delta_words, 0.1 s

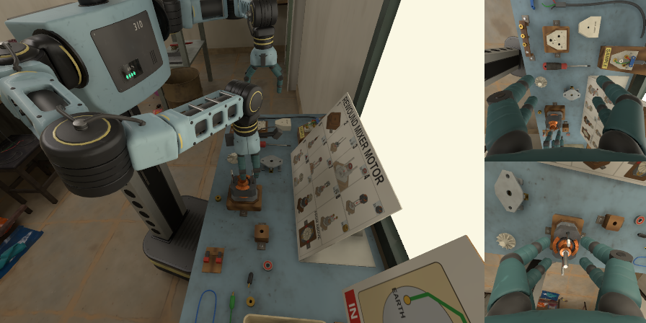R -16 465 449, 0 100 0, 8 0 -100, 42, tips 19 -29 131, 19 30 131, -19 31 131, -19 -30 131. L 48 367 735, 0 100 0, 100 0 -10, 90, tips 19 53 131, 19 -53 131, -19 -53 131, -19 53 131. Base. Camera 619, -5 70 71, 100 7 0

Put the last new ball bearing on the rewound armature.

R left 1 up 20 away 1 tipaway 0 close 3t500501500i500499500m500499500r500501500 L right 0 close 1t500500500i500500500m500500500r500501500 B500500500
